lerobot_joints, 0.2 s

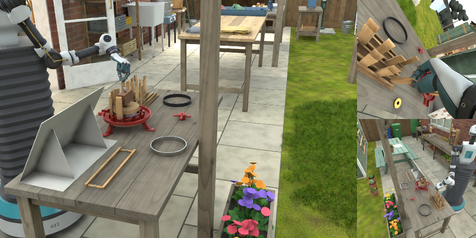R joints 20 -3 79 -43 -87 41, 479 -320 924, -25 -23 -94, 65 -76 1, 2, tips 15 38 125, 24 54 126, 7 55 125, -10 40 60, -21 40 54. Torso joints 461. Base. Camera -299 -2093 1509, 50 77 -40, 84 -55 -1
{"j1.pos": 20.1, "j2.pos": -3.5, "j3.pos": 79.5, "j4.pos": -43.5, "j5.pos": -86.8, "j6.pos": 41.4, "grip.pos": 2, "thumb_x.pos": 14.6, "thumb_y.pos": 37.7, "thumb_z.pos": 124.7, "index_x.pos": 24.4, "index_y.pos": 53.8, "index_z.pos": 125.7, "middle_x.pos": 6.7, "middle_y.pos": 55.4, "middle_z.pos": 125.4, "ring_x.pos": -9.9, "ring_y.pos": 40.2, "ring_z.pos": 59.7, "little_x.pos": -21.4, "little_y.pos": 40.3, "little_z.pos": 54.0, "t1.pos": 460.9, "forward.pos": 0.0, "left.pos": 0.0, "turn_left.pos": 0.0}

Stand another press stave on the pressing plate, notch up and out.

{"j1.pos": 22.6, "j2.pos": -0.8, "j3.pos": 84.0, "j4.pos": -41.0, "j5.pos": -92.9, "j6.pos": 37.5, "grip.pos": 0, "thumb_x.pos": 15.5, "thumb_y.pos": 46.4, "thumb_z.pos": 122.5, "index_x.pos": 22.5, "index_y.pos": 49.6, "index_z.pos": 124.5, "middle_x.pos": 6.1, "middle_y.pos": 52.1, "middle_z.pos": 124.3, "ring_x.pos": -9.9, "ring_y.pos": 41.2, "ring_z.pos": 58.0, "little_x.pos": -21.5, "little_y.pos": 41.1, "little_z.pos": 52.2, "t1.pos": 460.9, "forward.pos": 0.0, "left.pos": 0.0, "turn_left.pos": 0.0}
